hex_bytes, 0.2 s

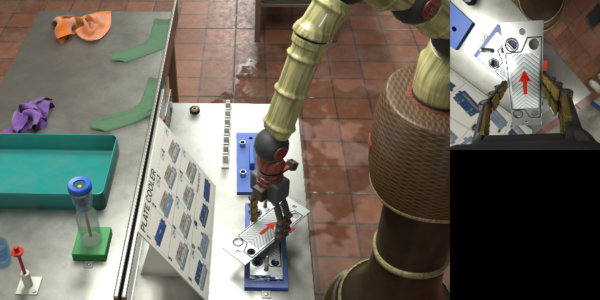R 99 1223 1127, 0 100 0, 71 0 -70, 83. Base. Camera 2160, -1 65 76, 100 1 0

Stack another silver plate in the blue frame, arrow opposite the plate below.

7FA7FD7818027F3C30735800800800
